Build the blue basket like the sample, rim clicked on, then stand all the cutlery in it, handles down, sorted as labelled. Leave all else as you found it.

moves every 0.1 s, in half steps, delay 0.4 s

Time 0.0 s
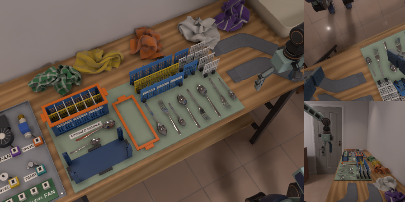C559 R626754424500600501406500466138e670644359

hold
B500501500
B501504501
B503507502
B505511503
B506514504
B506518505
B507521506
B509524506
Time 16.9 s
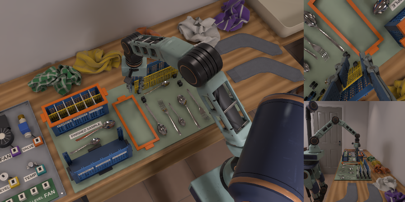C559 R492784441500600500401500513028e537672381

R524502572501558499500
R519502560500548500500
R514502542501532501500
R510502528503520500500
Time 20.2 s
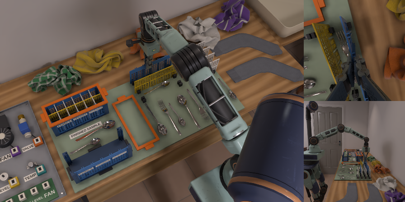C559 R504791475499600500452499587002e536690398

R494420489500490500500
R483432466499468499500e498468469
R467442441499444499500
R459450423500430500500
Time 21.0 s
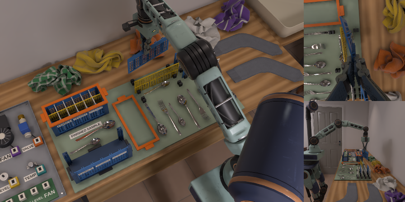C559 R499758465499600500427499569002e539674386

R457474416500422500500
R457478416500420500500
R457484416499422501500
R459490420497424500500
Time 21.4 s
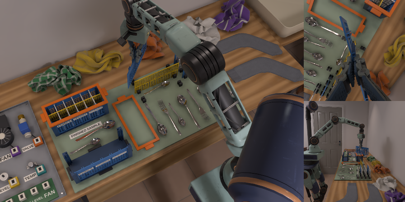C559 R489750447499600500401499517002e541665376

R459492420499422499500
R456496417500420500500
R457500419499422501500
R459506417499422501500
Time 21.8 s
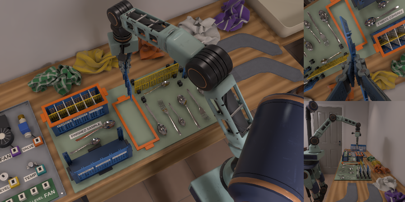C559 R480746429499600499409499459002e543660369

R460510421500424500500
R459514420500424500500
R456518420501424501500
R459522420501422501500
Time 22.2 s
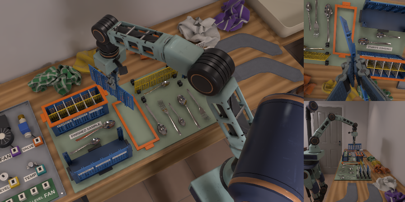C559 R471745411500600499449499414002e543658364

R462528423500424500500
R465544434500436500500
R473560449499452501500
R486564471499472501500
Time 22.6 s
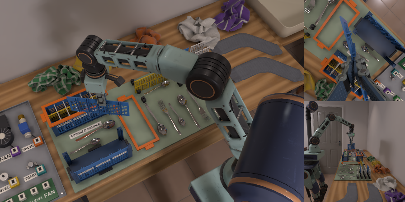C559 R461749393500600500505500400002e540659361

R497558492
R500544500
R501528501
hold
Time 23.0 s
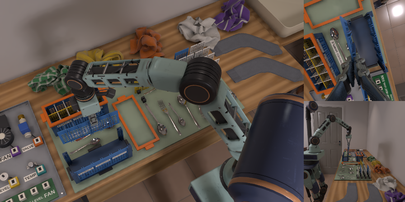C559 R454760380500600501547500412002e535662361

hold
hold
R500500500
hold
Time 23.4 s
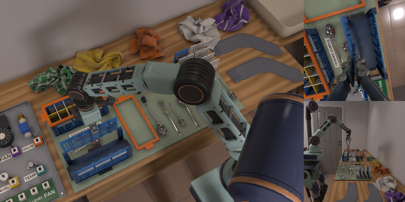C559 R454768380500600500548500412002e533664362

R500506503
R499510504
R499512504
R499510501
R500510500
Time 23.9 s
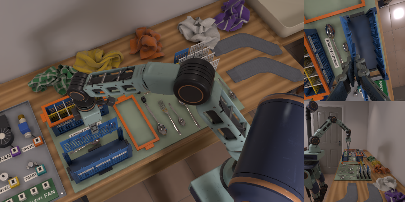C559 R454768380500600501548501412002e533664362

R500510500
hold
hold
hold
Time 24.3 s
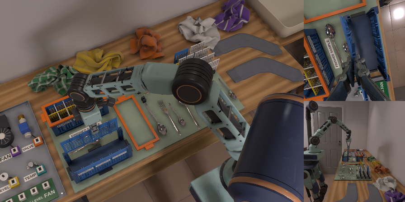C559 R454771380500600501548501412002e532665362

R500512500
R500528500
R500546500
R500558500
